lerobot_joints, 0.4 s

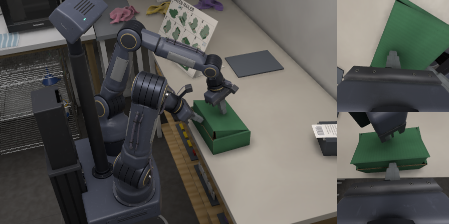R joints -43 18 13 129 -77 52 109, 377 -14 102, 70 -1 -71, -1 -100 0, 0. L joints -53 37 -27 88 -9 58 -36, 484 -2 103, 21 0 -98, -91 -36 -20, 0. Torso joints 455. Base. Camera -80 -1201 1109, 22 77 -60, 95 -32 -7
{"right_j1.pos": -43.1, "right_j2.pos": 18.0, "right_j3.pos": 13.1, "right_j4.pos": 129.0, "right_j5.pos": -77.0, "right_j6.pos": 52.0, "right_j7.pos": 108.8, "right_grip.pos": 0, "left_j1.pos": -52.6, "left_j2.pos": 36.7, "left_j3.pos": -26.9, "left_j4.pos": 87.7, "left_j5.pos": -9.0, "left_j6.pos": 58.2, "left_j7.pos": -35.6, "left_grip.pos": 0, "t1.pos": 454.7, "forward.pos": 0.0, "left.pos": 0.0, "turn_left.pos": 0.0}

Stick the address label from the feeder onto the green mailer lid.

{"right_j1.pos": -43.6, "right_j2.pos": 5.2, "right_j3.pos": 15.1, "right_j4.pos": 133.5, "right_j5.pos": -67.5, "right_j6.pos": 54.4, "right_j7.pos": 105.6, "right_grip.pos": 16, "left_j1.pos": -52.0, "left_j2.pos": 37.8, "left_j3.pos": -26.6, "left_j4.pos": 90.5, "left_j5.pos": -9.0, "left_j6.pos": 54.5, "left_j7.pos": -35.1, "left_grip.pos": 0, "t1.pos": 454.6, "forward.pos": 0.0, "left.pos": 0.1, "turn_left.pos": 0.0}
